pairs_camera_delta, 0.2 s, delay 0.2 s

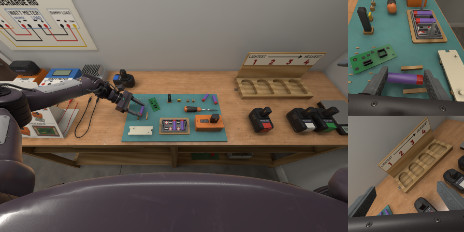R 515 -108 352, 21 -39 90, 77 63 9, 110. L -190 -36 722, 78 43 45, -16 84 -52, 64. Base. Head 0 58. Camera 1528, 0 -53 -85

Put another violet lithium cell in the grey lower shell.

R: position x=+0 y=+0 z=-1 rotation rx=+0.0 ry=+0.0 rz=+0.0 | L: position x=+36 y=-15 z=-58 rotation rx=+0.0 ry=-1.5 rz=-2.1 grip=-6 | base forward=+0 left=+0 turn_left=+0.0 | head pan=-0.1 tilt=-0.1
